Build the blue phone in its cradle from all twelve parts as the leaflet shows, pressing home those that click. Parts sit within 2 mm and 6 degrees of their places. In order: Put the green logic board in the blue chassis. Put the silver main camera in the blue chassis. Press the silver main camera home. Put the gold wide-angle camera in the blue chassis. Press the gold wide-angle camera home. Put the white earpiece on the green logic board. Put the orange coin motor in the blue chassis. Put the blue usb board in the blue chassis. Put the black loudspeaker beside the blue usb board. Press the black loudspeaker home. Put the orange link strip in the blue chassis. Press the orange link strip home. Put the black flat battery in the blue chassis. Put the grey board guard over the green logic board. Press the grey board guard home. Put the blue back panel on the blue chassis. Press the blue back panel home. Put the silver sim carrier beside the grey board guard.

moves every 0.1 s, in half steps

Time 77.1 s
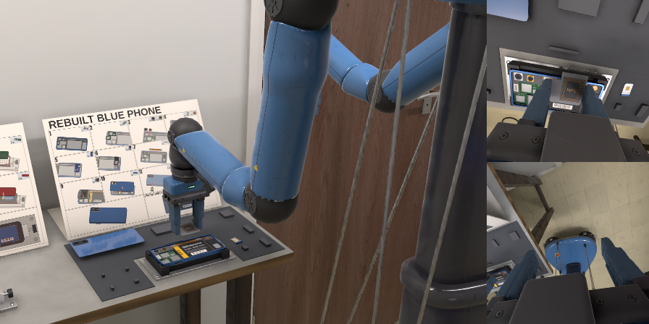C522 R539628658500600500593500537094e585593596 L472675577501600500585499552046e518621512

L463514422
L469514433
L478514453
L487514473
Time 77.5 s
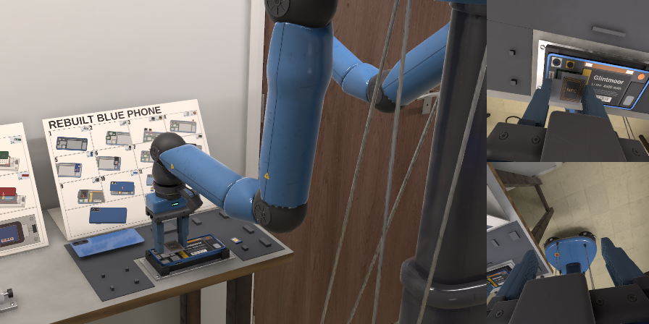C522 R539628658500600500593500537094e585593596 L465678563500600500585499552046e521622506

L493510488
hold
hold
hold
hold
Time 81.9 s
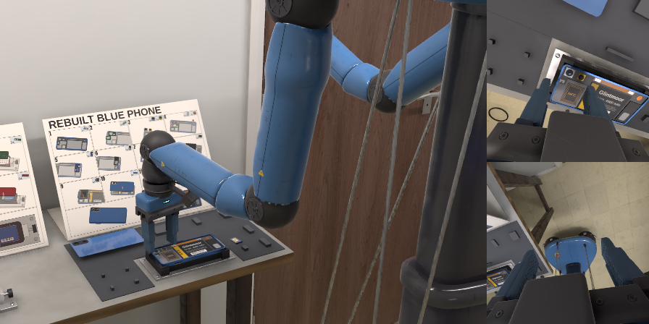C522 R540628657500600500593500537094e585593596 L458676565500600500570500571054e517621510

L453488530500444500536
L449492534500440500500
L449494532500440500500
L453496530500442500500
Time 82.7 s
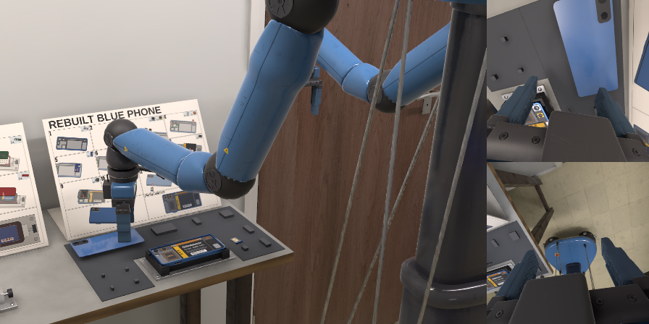C522 R539628658500600500593500537094e585593596 L438676578500600499491501600086e498615526

L451516532500442502500
L459524528502450502500
L467528521502458500500
L479528513500472500500
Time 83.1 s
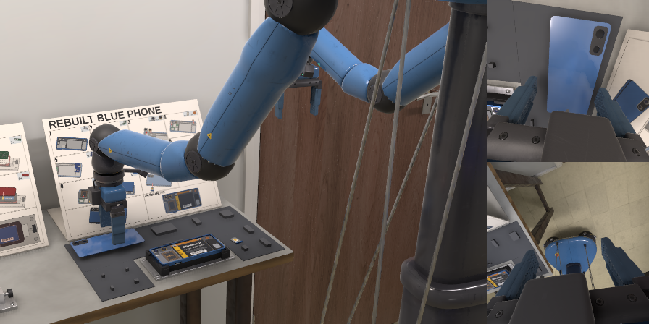C522 R539628658500600500593500537094e585593596 L428682584501600500451501587086e489609533

L490522506500486502500
L498514502
hold
hold
hold
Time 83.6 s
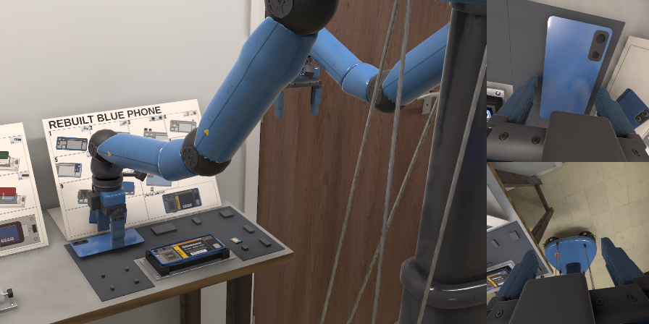C522 R539628658500600500593500537094e585593596 L427685585500600500448500585086e487608535

L500506498
L500512498
L500510500
L500508500
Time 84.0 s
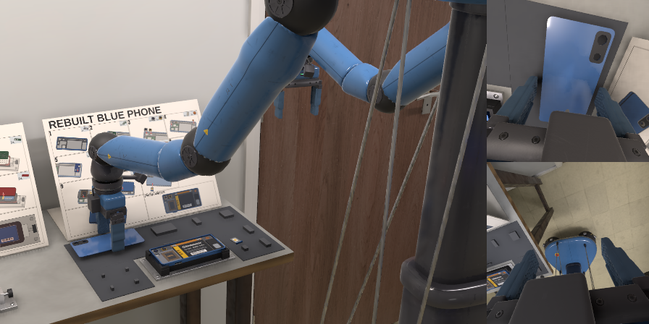C522 R539628658500600500593500537094e585593596 L427686585500600500448500585086e486607535

hold
hold
L500498500500500500487
hold
L500500500
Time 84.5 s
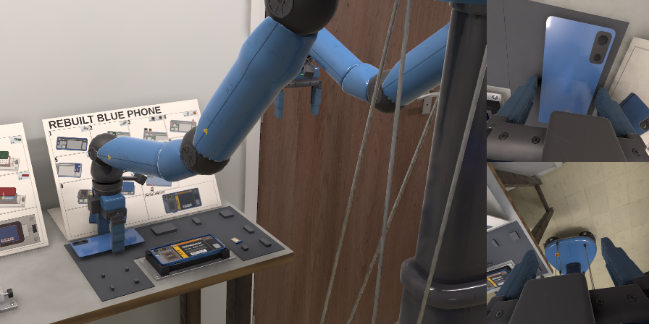C522 R539628658500600500593500537094e585593596 L427687585500600500448500585086e486607535

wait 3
L500498500500500500496
hold
hold
L500500498
hold
L502498500
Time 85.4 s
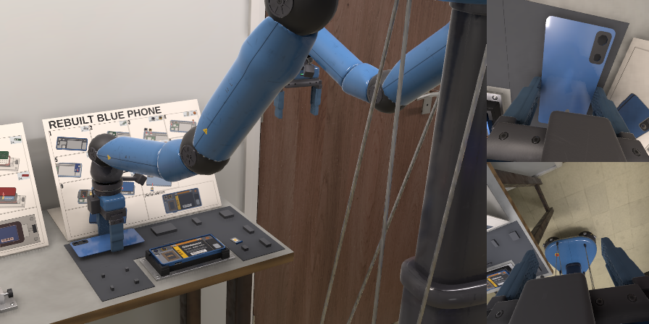C522 R539628658500600500593500537094e585593596 L427687585500600500448500585075e486607535

L504486500
L508472498
L524460493
L543454486
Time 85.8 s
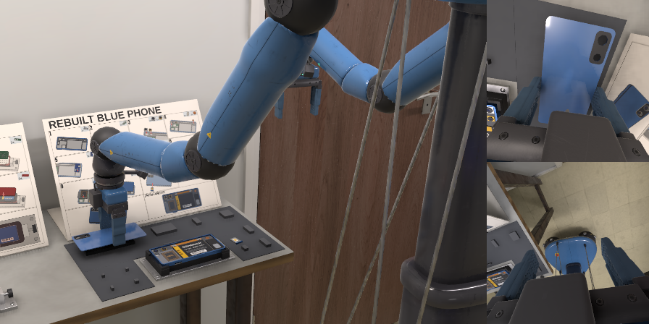C522 R539628658500600500593500537094e585593596 L430682584500600500448500585075e490610533

L569460479
L589468476
L599480472
L601492472
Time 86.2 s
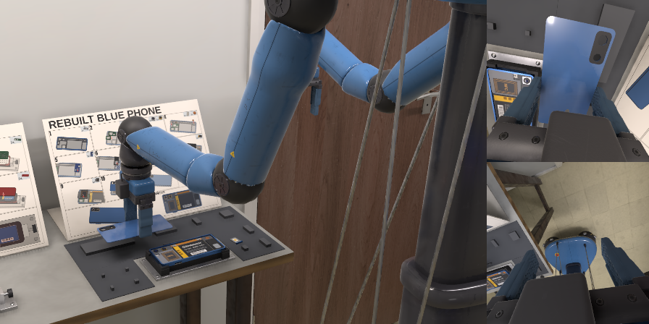C522 R539628658500600500593500537094e585593596 L445675580499600500448499585075e504617523

L599502472
L597508472
L587514474
L571516479
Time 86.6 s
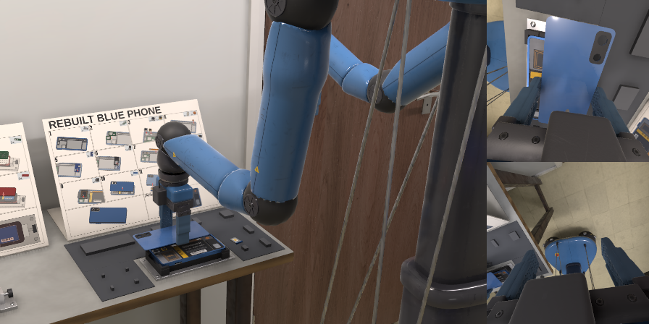C522 R539628658500600500593500537094e585592596 L468676573499600500448500585075e518621511

L549518486
L528518493
L512510497
hold
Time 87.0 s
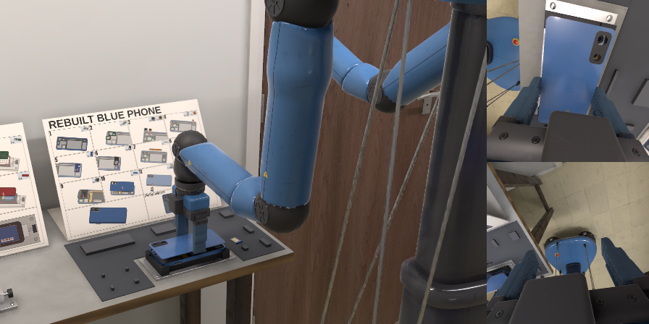C522 R539628658500600500593500537094e585593596 L476679571500600500448500585075e522622506

hold
hold
L500506498
L500512498
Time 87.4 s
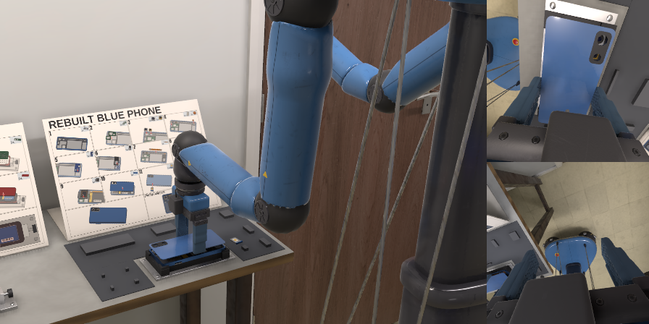C522 R539628658500600500593500537094e585593596 L476680571500600500448500585075e522622506

L500512500
L500508500
L500502500
hold
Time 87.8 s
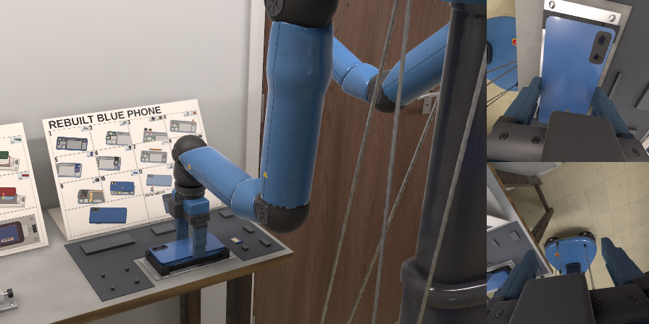C522 R539628658500600500593500537094e585593596 L476681571500600500448500585075e522622506

hold
L500500500500500500510
L500500500500500500508
hold
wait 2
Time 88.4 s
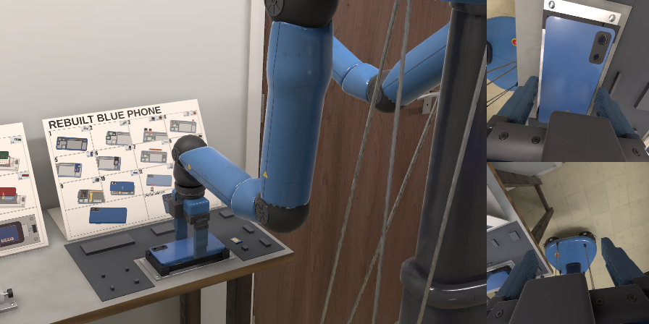C522 R539628658500600500593500537094e585593596 L476682571500600500448500585085e522622506

hold
hold
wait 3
L494494496
L490490492500500500460
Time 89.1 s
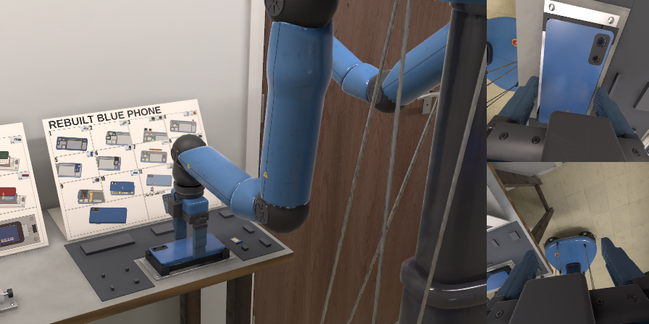C522 R539628658500600500593500537094e585593596 L475681571500600500448500585083e522622506

L492492494500500500460
L498496498500500500460
hold
L500500500500500500468
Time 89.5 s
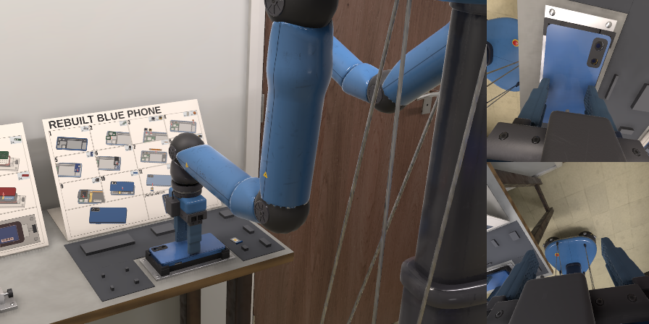C522 R539628658500600500593500537094e585593596 L474680570500600500448500585046e522622506

hold
hold
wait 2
L500504500
L500508500
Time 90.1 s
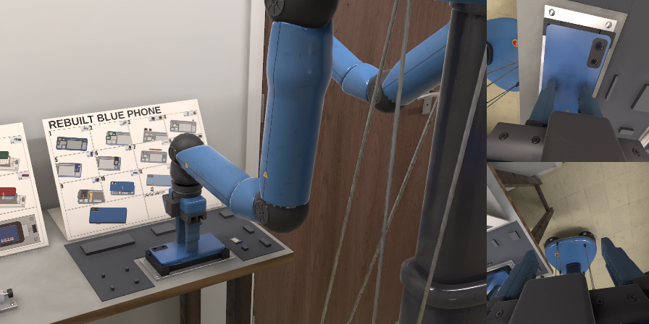C522 R539628658500600500593500537094e585593596 L474680570500600500448500585036e522622506

L500510500
L502514500
L502522498
L502528498
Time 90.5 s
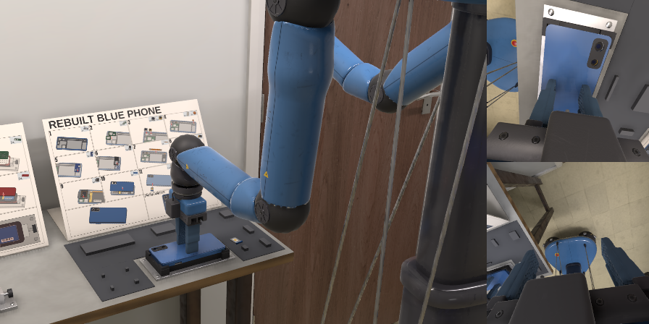C522 R540628657500600500593500537094e585592596 L474681570500600500448500585035e522622507

L500528498
hold
hold
L500512498
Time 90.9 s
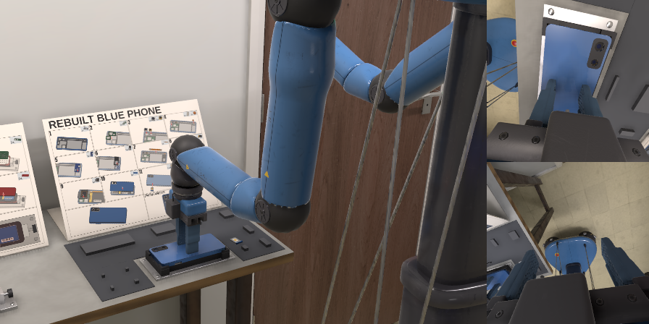C522 R540628657500600500593500537094e585593596 L474681570500600500448500585035e521622507

L502496500500500500503
L506484504
L512476509500498500500
L531474521500496500500
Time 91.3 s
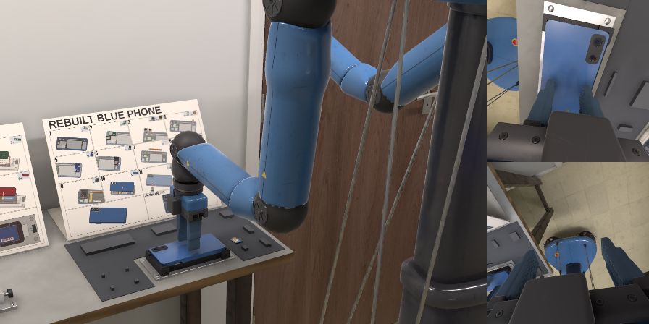C522 R539628658500600500593500537094e585593596 L475679572500600500447500585038e522622507

L547476534500494500500
L560484549500492500500
L569494559500490500500
L571508561500490498500
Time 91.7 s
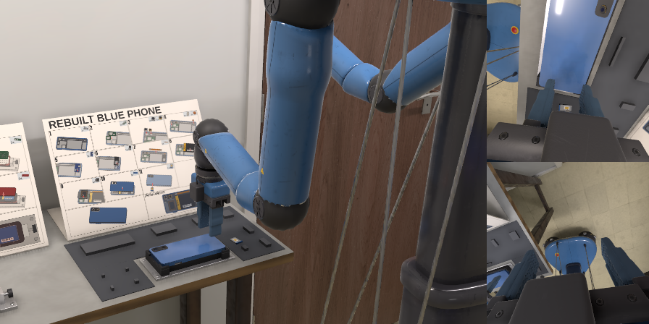C522 R539628657500600500593500537094e585593596 L488675582499600500442500582038e521622510

L569520559502490498500
L558532548502492500500
L543540534500494500500
L523536519
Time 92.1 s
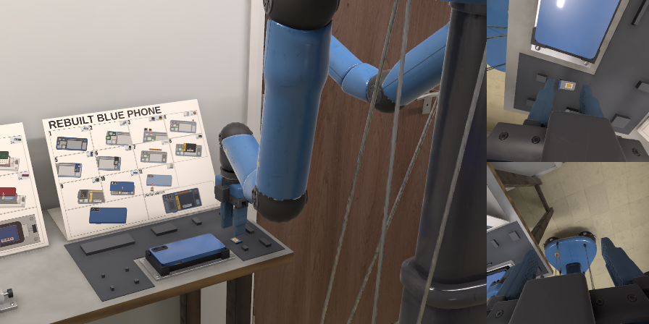C522 R539628658500600500593500537094e585593596 L500682593499600499437500578038e521621516

L508528508
L502516502
hold
hold
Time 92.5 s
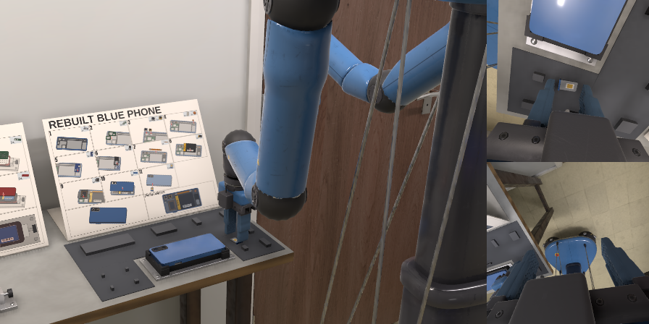C522 R539628658500600500593500537094e585593596 L502686594500600500437500578038e521621517

hold
L500488498502502500491
L502474498500508500500
L502468498500524500500
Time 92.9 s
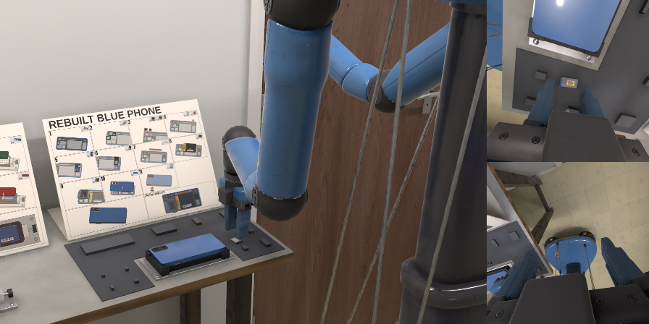C522 R539628658500600500593500537094e585593596 L502682594500600500442500581036e521621516

L502468498500538500500
L504472496500548500500
L504478494500556500500
L504486494500560500500
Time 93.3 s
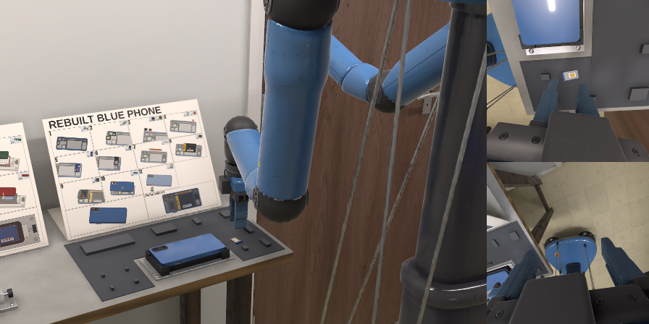C522 R539628658500600500593500537094e585593596 L502676593500600501477499597029e521621515

L506492494498560500500
L506496494498560500500
L504500494500560500500
L504504496500560500500
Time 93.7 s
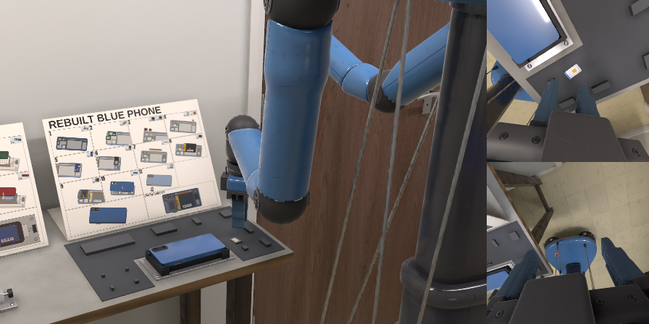C522 R539628658500600500593500537094e585593596 L503676591500600500523500597029e522621514

L504508496500560500500
L504512494500560500500
L506518494500560500500
L504524496500552500500
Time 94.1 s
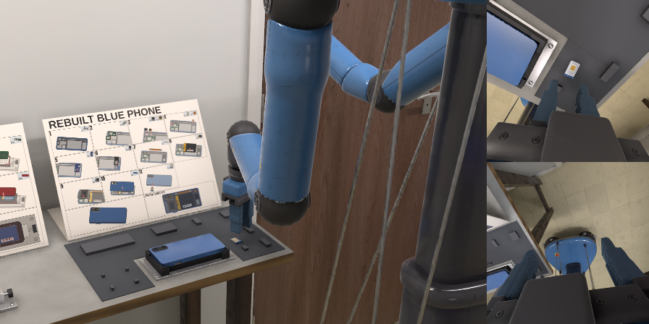C522 R539628658500600500593500537094e585593596 L504679590500600500564500577029e522621512

L504530496500542500500
L502530496500528500500
L502526498500516500500
L500516500
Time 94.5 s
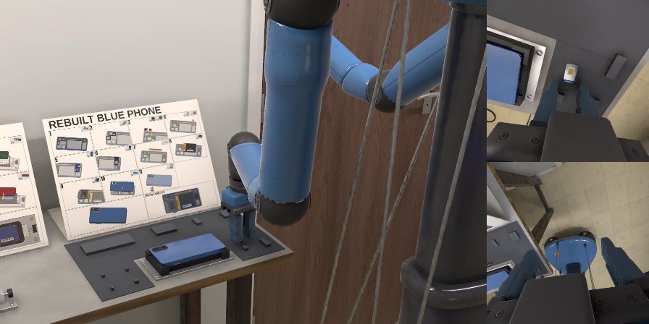C522 R539628658500600500593500537094e585593596 L505686590500600500577500564029e522621512

hold
hold
hold
hold
L500508498
